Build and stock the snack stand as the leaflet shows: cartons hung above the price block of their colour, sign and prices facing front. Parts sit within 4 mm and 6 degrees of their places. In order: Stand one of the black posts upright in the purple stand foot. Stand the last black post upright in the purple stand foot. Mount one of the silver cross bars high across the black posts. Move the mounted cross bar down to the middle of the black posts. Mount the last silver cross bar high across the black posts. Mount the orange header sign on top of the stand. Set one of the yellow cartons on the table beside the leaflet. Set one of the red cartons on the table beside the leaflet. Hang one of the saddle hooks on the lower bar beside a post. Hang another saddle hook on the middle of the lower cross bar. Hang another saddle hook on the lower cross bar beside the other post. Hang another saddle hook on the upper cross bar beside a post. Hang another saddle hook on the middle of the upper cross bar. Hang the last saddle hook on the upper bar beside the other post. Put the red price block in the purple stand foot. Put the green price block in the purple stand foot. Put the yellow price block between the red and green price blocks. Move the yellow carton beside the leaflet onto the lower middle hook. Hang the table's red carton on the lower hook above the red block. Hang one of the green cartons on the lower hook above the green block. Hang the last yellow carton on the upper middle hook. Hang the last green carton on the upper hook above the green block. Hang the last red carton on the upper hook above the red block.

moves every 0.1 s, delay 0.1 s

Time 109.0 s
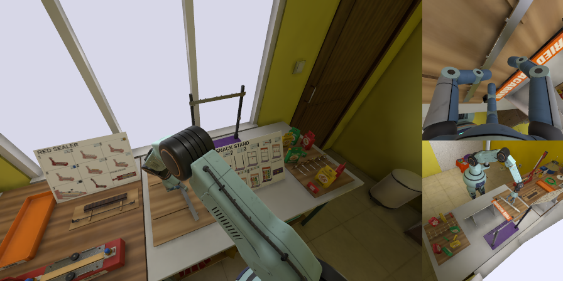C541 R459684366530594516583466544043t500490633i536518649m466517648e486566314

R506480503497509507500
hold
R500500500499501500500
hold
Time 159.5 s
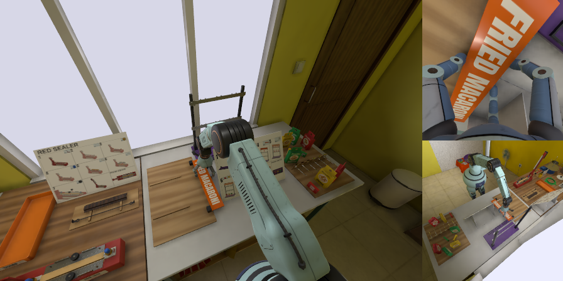C541 R491696397500600500593500536076t500442647i532523646m466523646e514575336

Ri487484495m507491498
Ri493484497m504491499
Ri495484497m504490499
hold
Ri495483496m503490498
hold
Rt500520498i495482496m502490498
hold
Ri496482496m501491499
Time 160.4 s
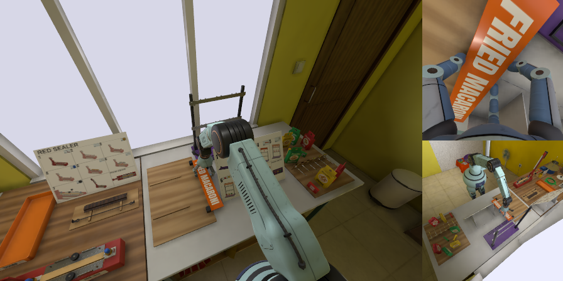C541 R491696397500600500593500536072t500441647i528521645m469522645e514575336

hold
hold
R500498500t501521499m499491500
R499496500
R497495499
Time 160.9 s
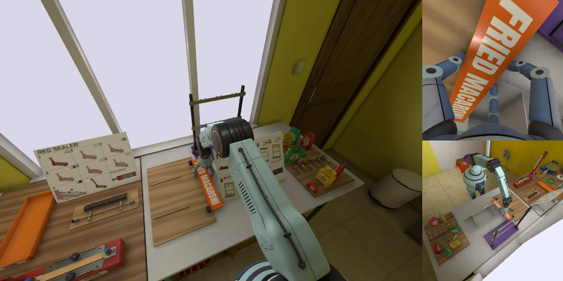C541 R491695397500600500593500536072t500441646i529520645m469521646e514574336

R495494498
R492492497t501521499i495484497m499490499
R490492496
R491494496
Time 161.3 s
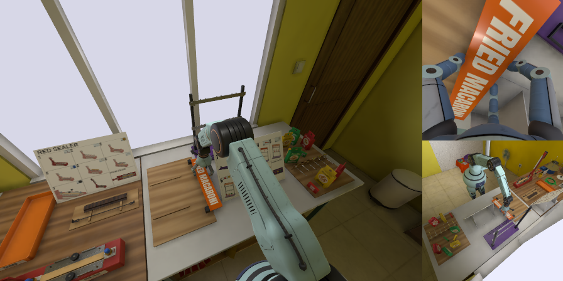C541 R489693396500600500593500536072t500440646i529520645m469521646e513573335

R493496497
Ri491491497m510492497
hold
R500500500
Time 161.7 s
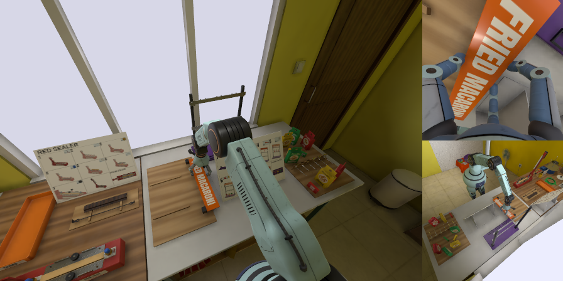C541 R486691395500600500593500536072t500441646i528521645m469521646e512571334

Ri492488497m507490497
hold
Ri493486497m506489497
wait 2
R497497499
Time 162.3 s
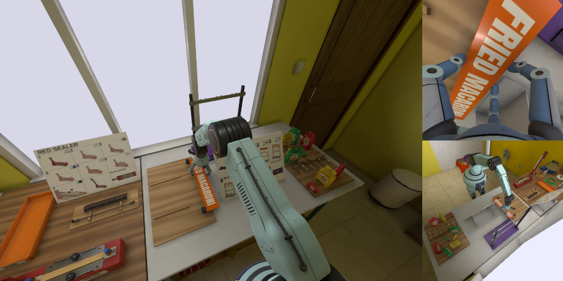C541 R486691395500600500593500536070t500442646i527522645m471522646e512572334

R494494498
R489488495
R483484493
R479481492i494485497m505488497
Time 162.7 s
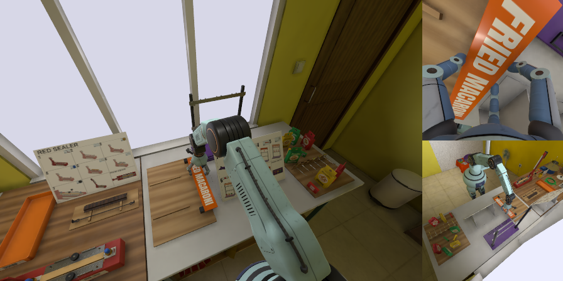C541 R483688393500600500593500536070t500442646i527522645m471522646e511570333

R479479494501499500500
R477472498503497502500
R476465504507495504500
R479459510510493505500
